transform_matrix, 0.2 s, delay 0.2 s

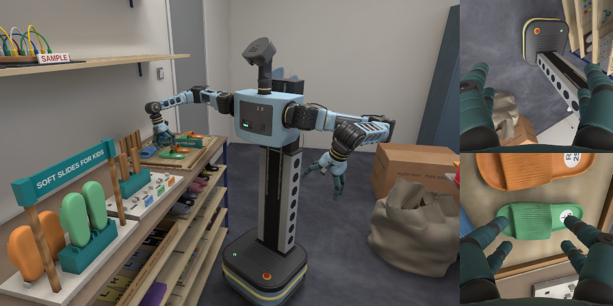R 304 -487 76, -12 22 -97, -47 84 26, 67, tips 19 -42 131, 19 41 131, -19 42 131, -19 -42 131. L 242 413 138, -13 -37 -92, 6 -93 36, 112, tips 19 66 131, 19 -66 131, -19 -66 131, -19 66 131. Base. Camera 1074 782 594, -66 -66 -37, -70 71 -2
right matrix: -0.873 -0.472 -0.123 0.304 -0.488 0.843 0.225 -0.487 -0.003 0.256 -0.967 0.076; gripper: 0.067; thumb: 0.019 -0.042 0.131; index: 0.019 0.041 0.131; middle: -0.019 0.042 0.131; ring: -0.019 -0.042 0.131
left matrix: 0.989 0.064 -0.135 0.242 0.011 -0.931 -0.366 0.413 -0.149 0.360 -0.921 0.138; gripper: 0.112; thumb: 0.019 0.066 0.131; index: 0.019 -0.066 0.131; middle: -0.019 -0.066 0.131; ring: -0.019 0.066 0.131
base: 0.000 0.000 0.000

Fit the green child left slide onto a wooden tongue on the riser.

right matrix: -0.873 -0.473 -0.121 0.304 -0.488 0.843 0.225 -0.487 -0.004 0.255 -0.967 0.053; index: 0.019 0.042 0.131
left matrix: 0.989 0.065 -0.135 0.242 0.011 -0.930 -0.367 0.413 -0.149 0.361 -0.921 0.138
